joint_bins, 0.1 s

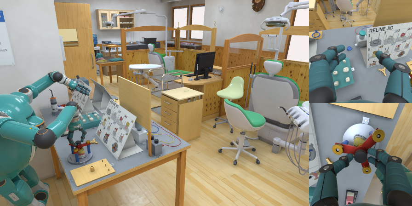R joints 81 61 -55 119 90 -99 -137, 408 -166 111, 2 -1 -100, -85 -52 -1, 33, tips 0 -26 145, 12 25 147, -12 25 147. L joints 89 84 -45 138 -117 83 -13, 484 215 313, 82 -5 -57, -3 -100 5, 73, tips 0 46 145, 12 -45 147, -12 -44 147. Torso joints 466. Base. Camera 549 -1422 801, 26 90 -35, 96 -28 -1

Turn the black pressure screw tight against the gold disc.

128 128 128 128 128 128 129 58 128 131 128 128 125 128 128 124 128 128 128 128 128 128 128 128 149 128 128 128 128 128 128 128 128 128 128 128 128 128
